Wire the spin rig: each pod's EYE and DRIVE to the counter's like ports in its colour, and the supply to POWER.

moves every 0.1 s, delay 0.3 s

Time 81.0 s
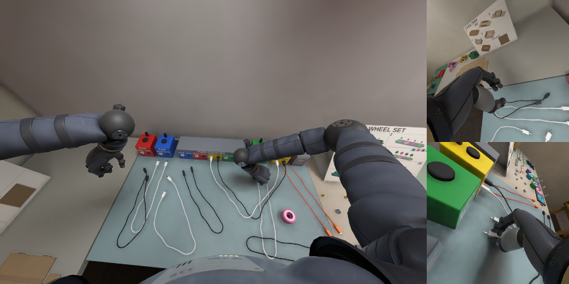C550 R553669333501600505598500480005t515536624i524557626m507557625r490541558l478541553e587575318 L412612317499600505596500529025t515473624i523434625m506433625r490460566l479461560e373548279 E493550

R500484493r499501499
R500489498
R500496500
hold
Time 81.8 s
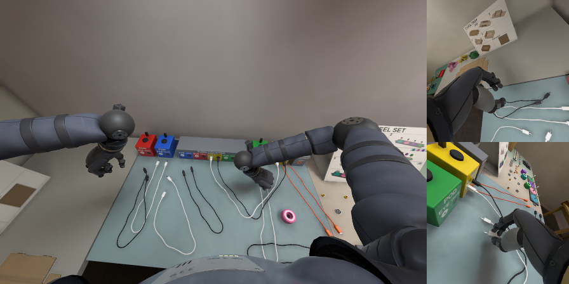C550 R552662325501600505598500480005t515536624i524557626m507557625r490542556l478542551e590572317 L412612317499600505596500529025t515473624i523434625m506433625r490460566l479461560e373548280 E493550

R471465503502501500500e480485512
R457475506503501500500e463484519
R449489507503501500500e450491520
R447500507503502499500e447502516
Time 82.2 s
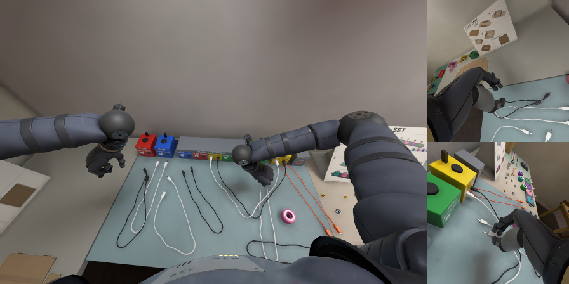C550 R547650326501600507598501479005t515536624i524557626m507557625r490542556l478542551e590568318 L412612317499600505596500529025t515473624i523434625m506433625r490460566l479461560e373548280 E493550

R449508507503502500500e447507511
R457516505503501500500e453510506
R467521504e462513502
R480521502e477514499
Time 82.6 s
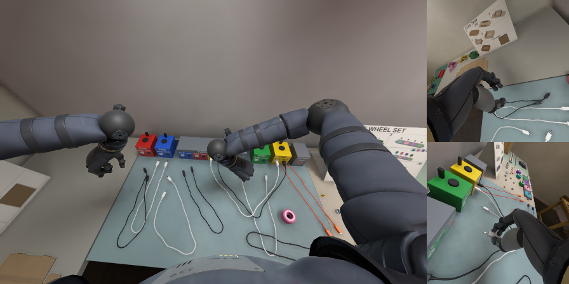C550 R526647329502599512597501477005t515536624i524556626m507557625r490542556l478542551e572564326 L412612317499600505596500529025t515473624i523434625m506433625r490460566l479461560e374548279 E493550

R490516501501500501500
R497509501
R500503500
R500500500
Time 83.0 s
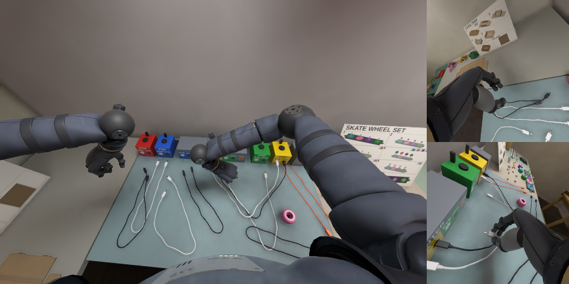C550 R513655330503599514597501476005t515536624i524556626m507557625r490542556l478542551e555570327 L412612317499600505596500529025t515473624i523434625m506433625r490460566l479461560e374548280 E493550

R500500500
hold
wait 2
R501502510498502500500
R501505519496503500500
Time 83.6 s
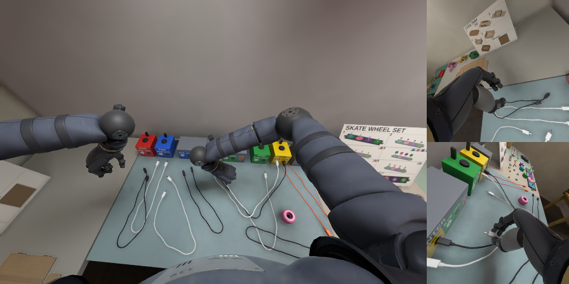C550 R512657330502599515597502477005t515536624i524556626m507557625r490542556l478542551e553571327 L412612317499600505596500529025t515473624i523434625m506433625r490460566l479461560e373548280 E493550

R501506522496503500500
R501505521496502501500
R502506524495503501500
R502507527495503501500
